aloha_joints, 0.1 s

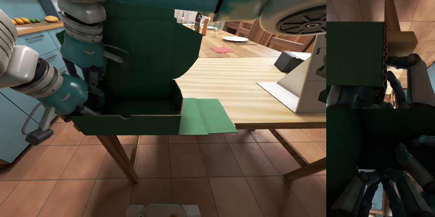R joints 76 -5 -63 64 62 -69 -53, 427 204 861, 12 41 -90, -68 70 23, 0, tips 0 -4 124, 5 0 122, 0 5 124, -6 0 124. L joints 36 49 -56 132 30 -91 32, 380 195 804, 44 -4 -90, -63 70 -34, 22, tips 0 19 119, 16 0 118, 0 -16 118, -21 0 120. Torso joints 416. Base. Head 0 43. Camera 158 0 1014, 73 0 -68, 0 -100 0
[0.622, 0.848, -0.980, 2.311, 0.531, -1.594, 0.551, 0.18, 0.000, 0.019, 0.119, 0.016, 0.000, 0.118, 0.000, -0.016, 0.118, -0.021, 0.000, 0.120, 1.322, -0.086, -1.098, 1.120, 1.079, -1.212, -0.926, 0.00, 0.000, -0.004, 0.124, 0.005, 0.000, 0.122, 0.000, 0.005, 0.124, -0.006, 0.000, 0.124, 0.416, 0.000, 0.000, 0.000, 0.001, 0.750]

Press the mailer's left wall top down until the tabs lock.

[0.623, 0.850, -0.978, 2.308, 0.535, -1.591, 0.548, 0.17, 0.000, 0.019, 0.119, 0.016, 0.000, 0.118, 0.000, -0.015, 0.118, -0.021, 0.000, 0.120, 1.309, -0.090, -1.109, 1.099, 1.078, -1.209, -0.934, 0.00, 0.000, 0.022, 0.103, -0.027, 0.000, 0.093, 0.000, -0.031, 0.091, 0.031, 0.000, 0.091, 0.415, 0.000, 0.000, 0.000, 0.000, 0.749]
